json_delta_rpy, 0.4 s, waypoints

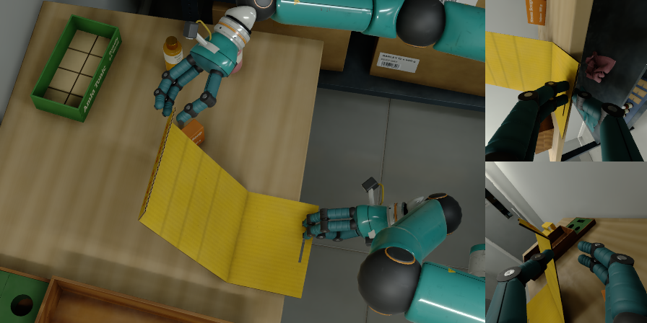R 773 -69 1033, 45 86 -25, 72 -51 -47, 36, tips 0 -27 145, 12 26 146, -12 26 146. L 516 24 828, 92 15 -36, -36 -6 -93, 0, tips 0 12 144, 12 -3 145, -12 -3 144. Base. Camera 551 533 2180, 7 -42 -91, -98 -17 0

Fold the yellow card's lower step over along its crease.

{"right": {"position": {"x": -9.3, "y": 14.3, "z": 7.2}, "rotation": {"roll": -0.1, "pitch": -4.1, "yaw": 0.4}, "grip": 0.23, "thumb": {"thumb_x": 0.0, "thumb_y": 5.0, "thumb_z": 0.0}, "index": {"index_x": 0.0, "index_y": -4.0, "index_z": 0.0}, "middle": {"middle_x": 0.0, "middle_y": -5.0, "middle_z": 0.0}}, "left": {"position": {"x": -0.8, "y": 0.3, "z": -3.4}, "rotation": {"roll": 0.0, "pitch": 1.1, "yaw": -0.1}, "thumb": {"thumb_x": 0.0, "thumb_y": -30.1, "thumb_z": -20.6}, "index": {"index_x": 0.0, "index_y": 20.1, "index_z": -10.9}, "middle": {"middle_x": 0.0, "middle_y": 18.0, "middle_z": -9.1}}}
